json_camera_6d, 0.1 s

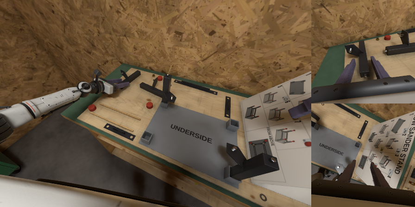R 380 24 276, 10 48 87, 99 6 -15, 54. L -210 -141 746, 51 -29 81, 83 42 -37, 57. Base. Head 9 49. Camera 507, 0 -66 -75
{"right": {"position": [0.380, 0.024, 0.276], "rotation": [0.129, -0.876, 0.466, 0.986, 0.063, -0.154], "gripper": 0.054}, "left": {"position": [-0.210, -0.141, 0.746], "rotation": [0.232, -0.860, -0.454, 0.828, 0.420, -0.372], "gripper": 0.057}, "base": [0.000, 0.000, 0.000], "head": [0.155, 0.853]}

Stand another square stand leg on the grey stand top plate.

{"right": {"position": [0.381, 0.024, 0.276], "rotation": [0.129, -0.876, 0.466, 0.986, 0.063, -0.154], "gripper": 0.054}, "left": {"position": [-0.209, -0.140, 0.746], "rotation": [0.232, -0.860, -0.453, 0.828, 0.419, -0.372], "gripper": 0.017}, "base": [0.000, 0.000, 0.000], "head": [0.155, 0.853]}
